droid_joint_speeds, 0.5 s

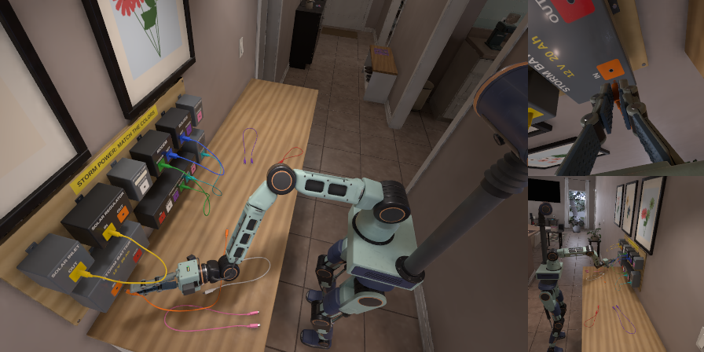R joints -4 79 37 84 159 63 68, 731 407 155, 85 53 6, 0 11 -99, 10. Torso joints 443. Base. Camera 335 625 992, 13 -69 -71, -97 -25 7

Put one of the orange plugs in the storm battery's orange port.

[-0.01, 0.02, 0.00, -0.13, -0.03, -0.10, 0.04, 1.00, 0.000, 0.000, 0.000, 0.000]
